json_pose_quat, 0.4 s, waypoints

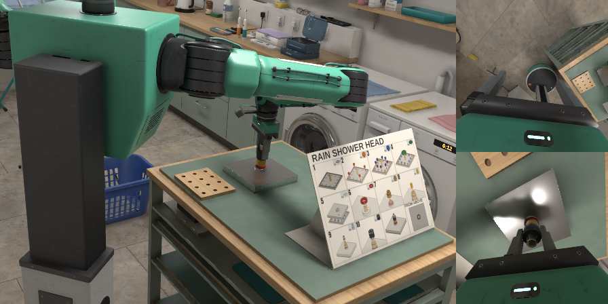R 573 -312 100, 0 0 -100, 81 58 0, 35. L 610 294 406, 0 0 -100, 0 -100 0, 110. Base. Camera -1070 -595 837, 89 22 -41, 27 -96 7
{"right": {"position": [0.573, -0.312, 0.100], "rotation": [0.002, -0.457, -0.889, -0.001], "gripper": 0.035}, "left": {"position": [0.610, 0.294, 0.406], "rotation": [0.000, 1.000, 0.001, -0.001], "gripper": 0.110}, "base": [0.000, 0.000, 0.000]}

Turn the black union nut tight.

{"right": {"position": [0.572, -0.312, 0.100], "rotation": [0.001, -0.795, -0.606, 0.000], "gripper": 0.029}}
